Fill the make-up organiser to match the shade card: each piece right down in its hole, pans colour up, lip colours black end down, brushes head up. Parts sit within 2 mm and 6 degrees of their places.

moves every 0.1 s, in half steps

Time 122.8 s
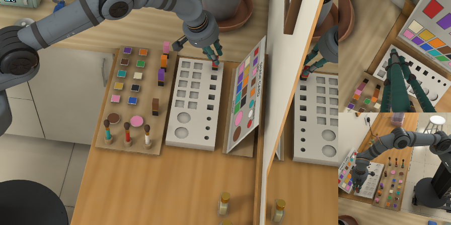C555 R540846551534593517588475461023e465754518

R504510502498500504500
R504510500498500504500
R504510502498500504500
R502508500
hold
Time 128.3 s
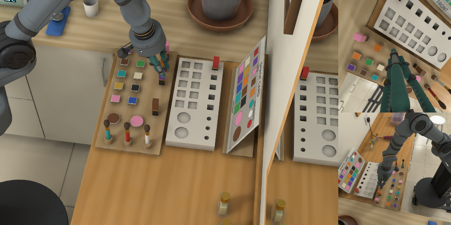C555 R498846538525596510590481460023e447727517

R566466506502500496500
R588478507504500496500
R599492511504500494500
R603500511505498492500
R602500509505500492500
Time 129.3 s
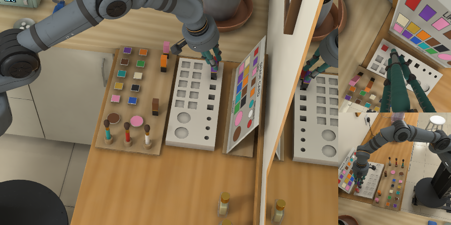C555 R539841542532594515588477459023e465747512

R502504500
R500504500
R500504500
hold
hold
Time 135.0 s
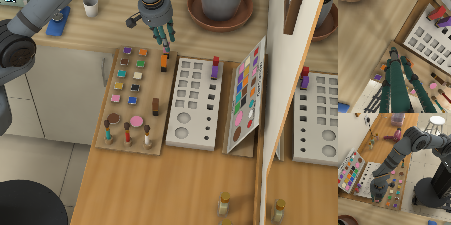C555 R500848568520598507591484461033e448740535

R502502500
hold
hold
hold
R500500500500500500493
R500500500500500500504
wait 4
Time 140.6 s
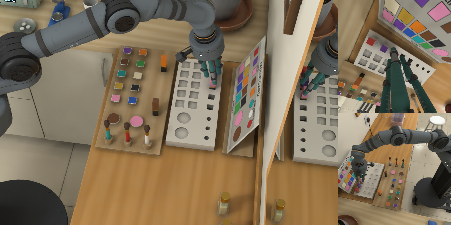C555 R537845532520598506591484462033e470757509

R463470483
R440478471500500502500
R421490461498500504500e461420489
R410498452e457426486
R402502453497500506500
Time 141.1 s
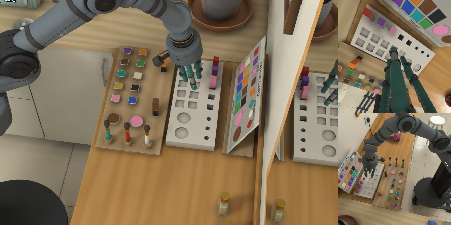C555 R518842522519598505591484462035e460736506

R402500451
R402500449499500506500
R408502452499500508500
R417502459
R440504471497500506500
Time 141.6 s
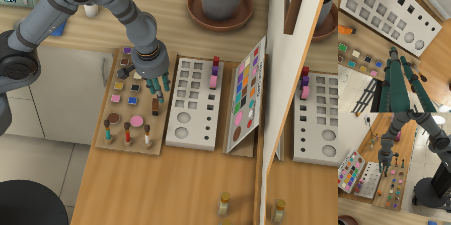C555 R494842510516599505591487462035e449722499

R465504483
R485506493
R496506498
hold
R502504500
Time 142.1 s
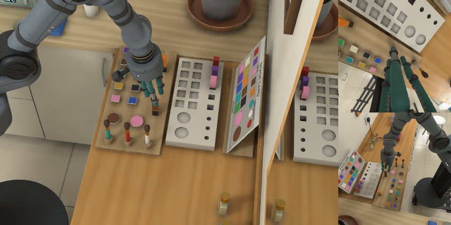C555 R491843508515599504592488462035e448721498

hold
hold
hold
R502512500500502500500
R504522500
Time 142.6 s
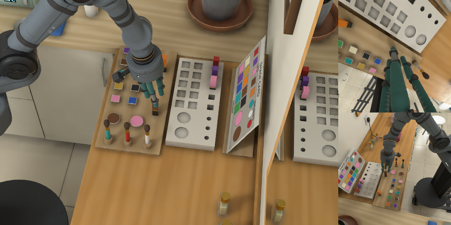C555 R492845508514599504591488461035e450722499

R504522502
R502516502500500500483
R502510500
hold
hold
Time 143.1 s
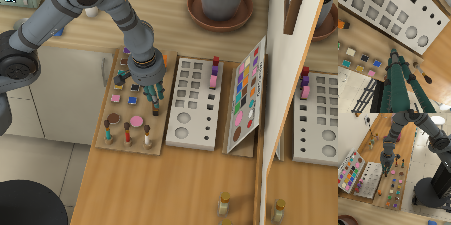C555 R493848508515599504591488461023e452725499

hold
hold
R500500500500500500493
R500500500500500500504
hold
hold
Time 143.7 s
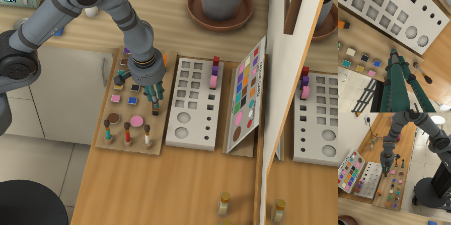C555 R493848508515599504591488461023e452725499

R506488503
R518474506
R541466514502500498500
R569466520502500496500
R588480526502500496500
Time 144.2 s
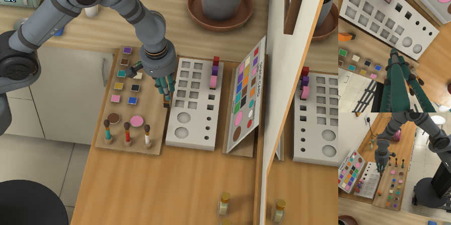C555 R504841512516599505591488461023e452724499

R598494528504500494500
R604500531505500492500
R602500531505500492500
R596500528505500492500
R586500525505500492500
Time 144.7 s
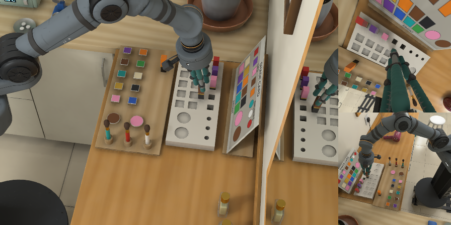C555 R530840520519598508591486460022e464739501

R561502517
R533502509
R514502505502500496500
R504504500
R500506498
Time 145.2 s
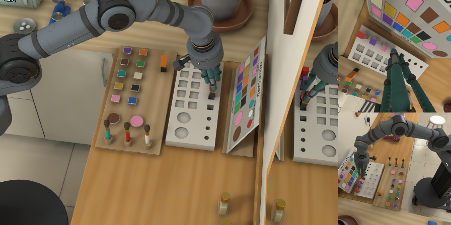C555 R537841521521597510590484460022e468747501

R500504500
hold
hold
hold
R500504500498496500500
R498506498498492500500
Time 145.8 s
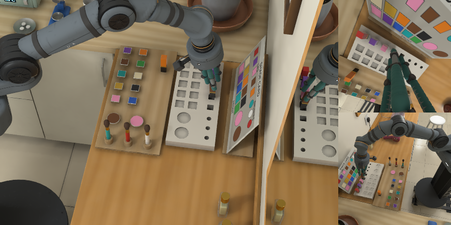C555 R537842522521597509591484461022e468747502

R496508496
R493506493
R494506496500500502500
R500508500498500504500
R504510502496500504500
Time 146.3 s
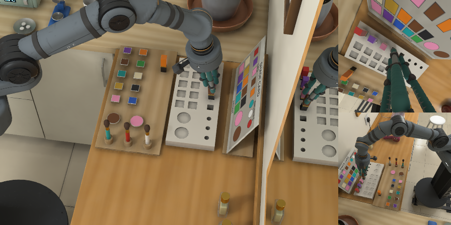C555 R536844521520598509592485463022e469748501

R504510502496500504500
R504510502498500504500
R504510502498500504500
R504510502498500504500
R502510504498500504500
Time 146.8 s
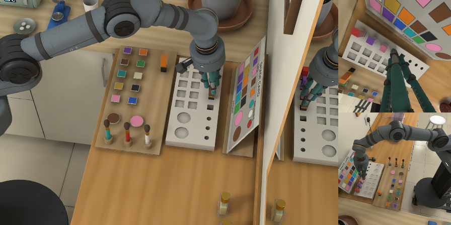C555 R537847521516599506592487464022e471755503

R502510502496500504500
R502508502
hold
hold
R500500500500500500510
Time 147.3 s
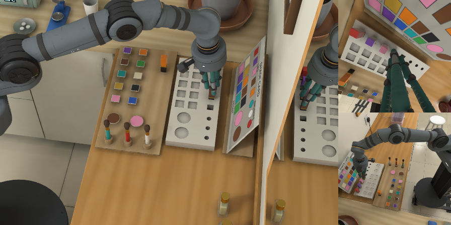C555 R537848522514599504593488464022e472759504

R500500500500500500509
hold
hold
hold
R500492500
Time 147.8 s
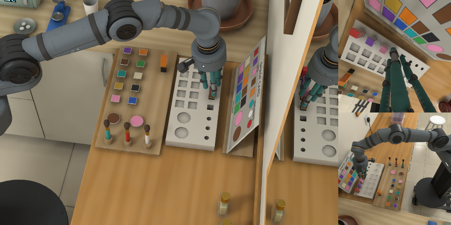C555 R537848522514599504593488464031e472758504

R498482500500500500504
R485474507
R470470520500500502500
R453476538
R433490553500502502500
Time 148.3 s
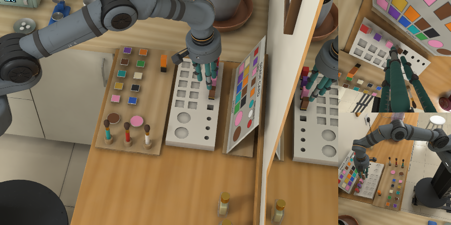C555 R531842526514599504593489464036e468749507

R422498562
R420500565498502504500
R418500565498502504500
R420500563500502504500
R425500560500502504500
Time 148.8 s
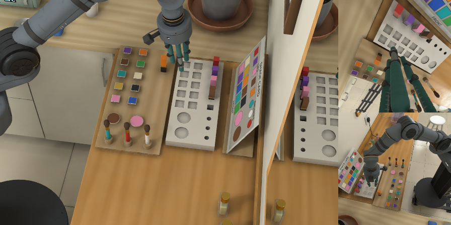C555 R509842544512599503592490462036e456737519

R433500555
R452502540498502502500
R474502522
R489504509500500502500
R498504502
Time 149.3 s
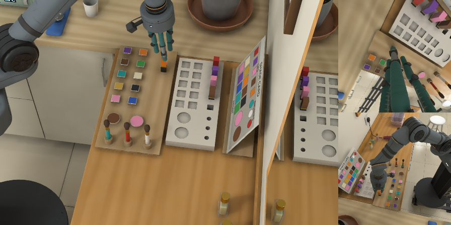C555 R498842553511599502591491461035e450734526

R500504500
R500504500
hold
hold
R502512500
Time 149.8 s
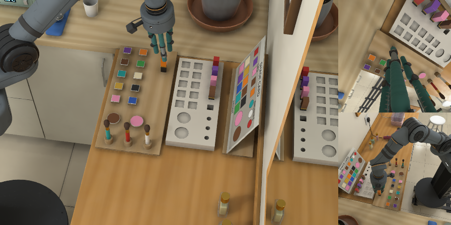C555 R498843553511599502592491461035e450735526

R504522500500498500500
R504522500
R502514502
R500508500
hold
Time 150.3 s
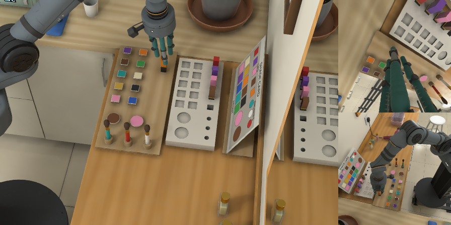C555 R499848553511599502592491462035e452738527

R500500500
R500498500500500500482
R500500500
hold
hold
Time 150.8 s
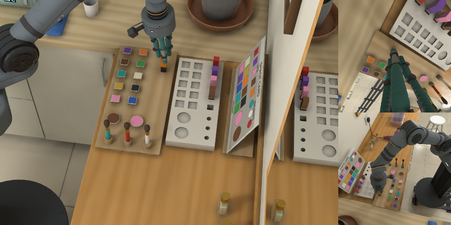C555 R498848553511599502592491462023e452738527

hold
hold
R500500500500500500494
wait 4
R504488496
R511476487
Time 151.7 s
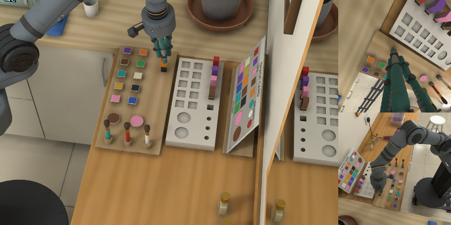C555 R499847553511599502592491462022e452737526

R527466466502500498500
R541468445
R550478426502500498500
R555492416502500496500
R557498415504502496500
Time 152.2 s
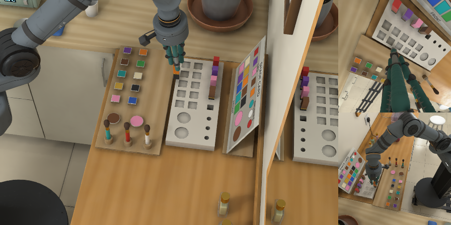C555 R510840537513599504592490462022e456734514

R559500415504500496500
R565500419502500496500
R569502424503500494500
R572500436
R568500452502502496500
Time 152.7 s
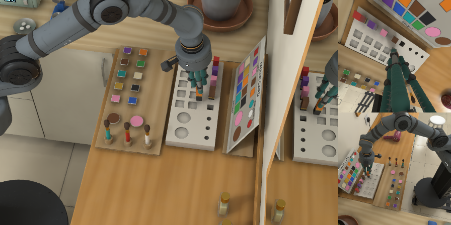C555 R528840516516599507591488461022e466740499

R551502470
R527504484500500496500
R512502495
R504502500
R500504500
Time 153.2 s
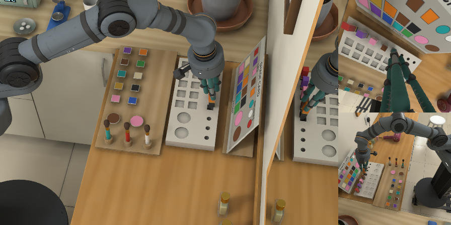C555 R535841511518598507591487461022e469746495

R500504500
hold
hold
hold
R498504500500500502500
R496508498500502502500
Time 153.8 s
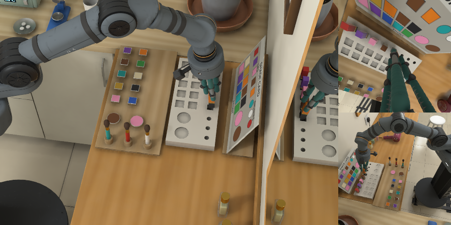C555 R535842511517598507591487461022e470746495

R496508496500502502500
R494506496
R494506497
R498508500498500502500
R502508502496500504500
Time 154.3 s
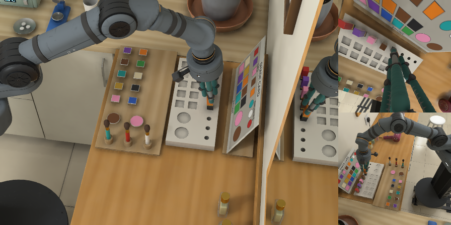C555 R534844510516599507591488460022e470747495

R504510504496500506500
R504510504
R504510502498500504500
R504510502498500504500
R504512502498500504500
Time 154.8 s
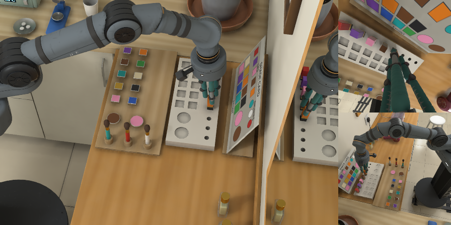C555 R535847511511599503591491460022e472754497

R504512502498500504500
R502506502498500502500
hold
R500500500
hold
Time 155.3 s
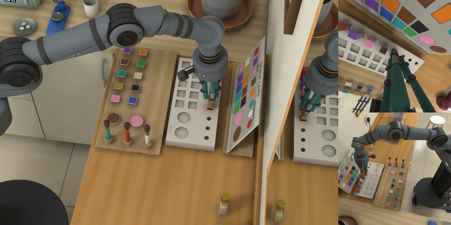C555 R535848512510600502591492460022e473758498

R500500500500500500510
R500500500500500500509
hold
hold
hold
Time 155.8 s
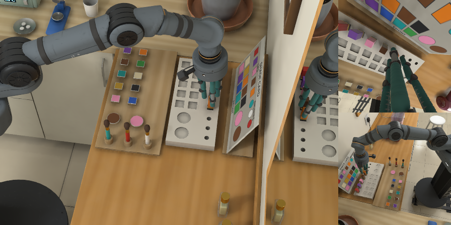C555 R535848512510600502591492460031e473758498

R500492500
R498480500
R484464495
R465448487500500502500
R444442479
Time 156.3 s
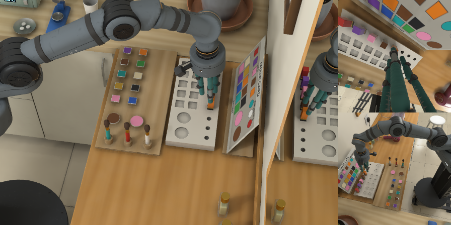C555 R532841510510600502592492461031e470748497

R424446471
R413460466
R411476464500500504500
R411490464e447442489
R411498466e449452492
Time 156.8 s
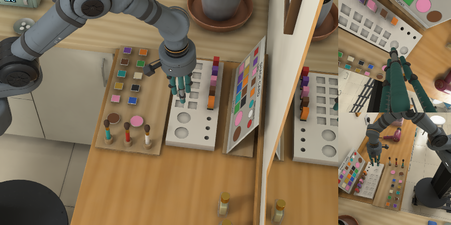C555 R510831501510599502592492460031e455725492

R410500470e451458486
R411500466498500504500
R411500462
R413500466
R412500468499498506500
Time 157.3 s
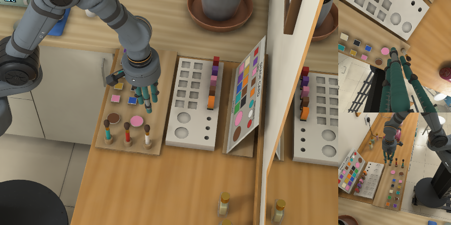C555 R485831492509600502592492461031e440714488

R413500466
R413500464
R415500467
R434500476e462488501
R461502485e476496524
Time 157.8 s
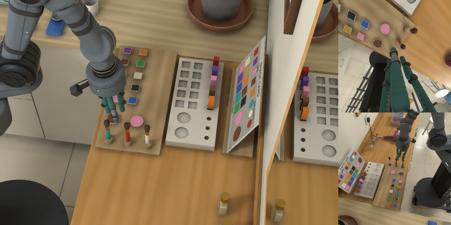C555 R463831484508600502592493461031e426708484

R475502492e484502527
R476500494e484502519
R481500492e489500513
R487502493e497502508
R494506497e501504506
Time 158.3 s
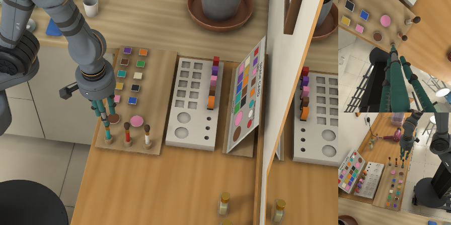C555 R457832482507600502592494461031e422708488

R498506500
R500504500
hold
R500502500
hold
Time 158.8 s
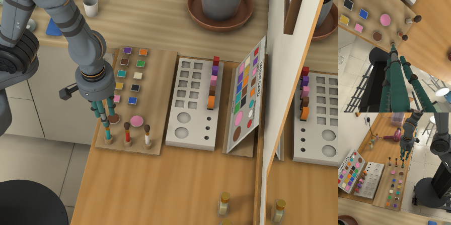C555 R457833482507600501592494461031e423708488

hold
hold
R502512498e512508503
R502524498e522514502
R502534498e530518497
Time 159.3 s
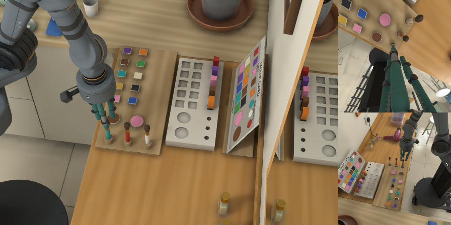C555 R457836481507600501592495461031e426710488

R502536498e533522495
R502530500e524518498
R502518500500500500480e512514501
R500508500
R500504500
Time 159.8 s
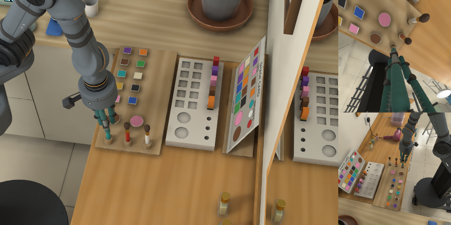C555 R457842481506600502592495461021e431714487

hold
hold
R500488500
R500472500500500500494e469486513
R504462500e458488522
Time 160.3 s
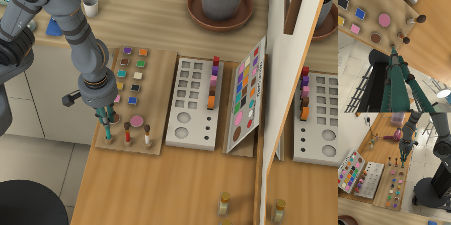C555 R458838481507600502592495461016e428713489

R512460505
R535472511
R563488517
R584500525
R598502532
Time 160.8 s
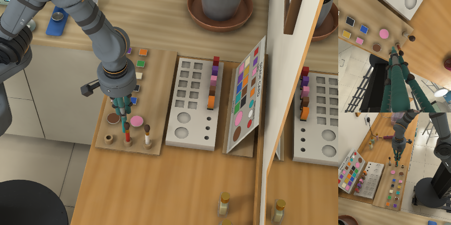C555 R473833486505600501592496461016e430714493

R601500537500500498500
R601500537
R601500537
R601500535
R604500533
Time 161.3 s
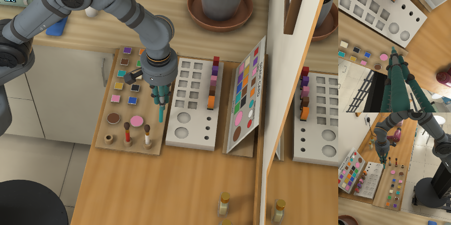C555 R500833496505600501592496461016e447724496

R604502529
R604502523
R605502517
R600502509
R590502504
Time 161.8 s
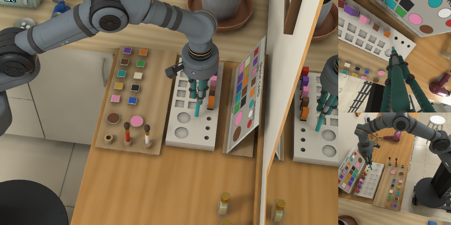C555 R527833501505600501592496461016e465742496

R564504501
R536506499
R516508499
R504510500
R500510500
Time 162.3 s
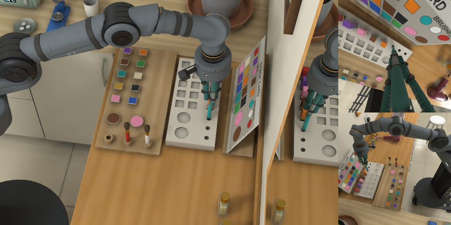C555 R534835501506600502592495461016e472753494

R500508498
hold
hold
hold
hold
R502502502
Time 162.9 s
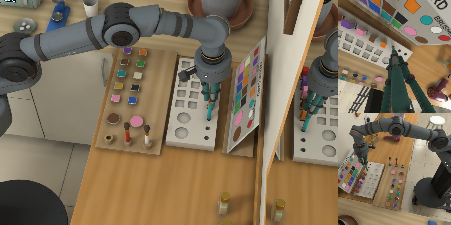C555 R534836501506600502592495461016e472753494

R502506502
R502510500
R502510500
R502510500
R500510500
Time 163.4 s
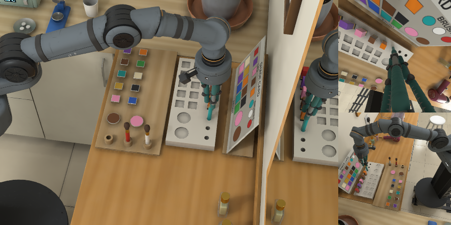C555 R535839501506600502592495461016e473755494

R500510500
R500512500
R500512500
R500512500
R500510500
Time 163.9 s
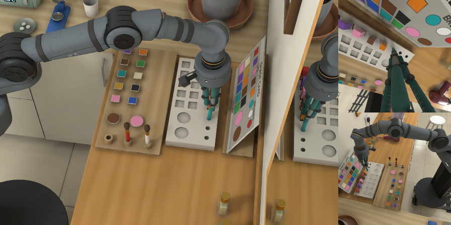C555 R535842501506600502592495461016e473756494

R500510500
R500508500
hold
hold
hold
R500502500500500500512
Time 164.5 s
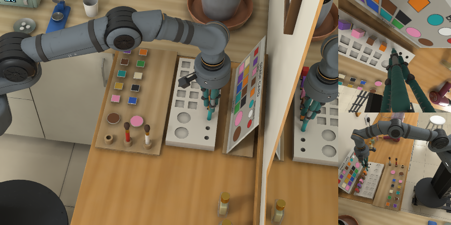C555 R535843501506600502592495461016e473756494

hold
hold
hold
hold
R500490500
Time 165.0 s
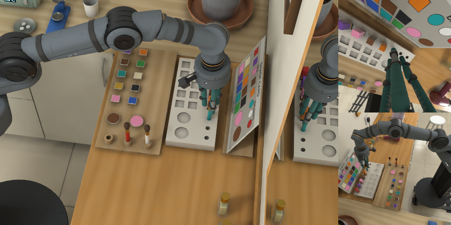C555 R535843501506600502592495461029e473756494

R500478500
R494464497
R488454495500500500504
R473456488
R452468478500500502500e462438501
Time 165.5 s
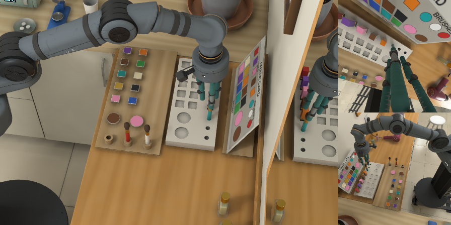C555 R532834499507600502592494461033e470747493

R430484468
R415494461
R407498456498500504500
R407498456
R407500456
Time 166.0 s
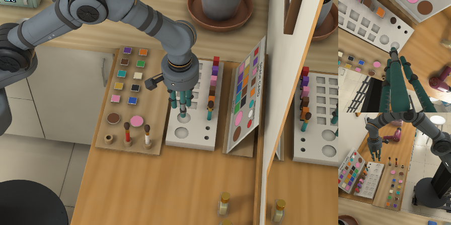C555 R510832489506600501592495461033e454729491

R407500456
R413500458499500506500
R423500463
R446502473
R469504485
